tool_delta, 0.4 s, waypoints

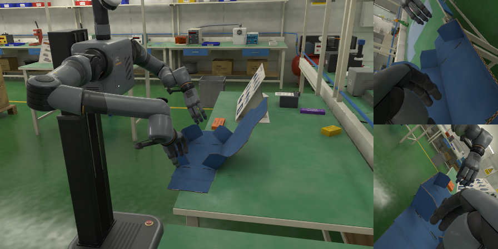R -47 517 1036, 28 94 18, 4 -19 98, 43, tips 17 17 123, 26 76 125, 6 77 125, -15 77 121. L 41 496 1407, 42 91 1, -6 1 100, 44, tips 17 -16 124, 26 -76 125, 6 -77 125, -15 -77 121. Base. Camera 1413, -1 35 94, 100 2 0

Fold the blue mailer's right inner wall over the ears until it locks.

R539429538455516517500t500500500i500500500m500500500r500501501 L524480482485516452500t500500500i500500500m500500500 B500500500
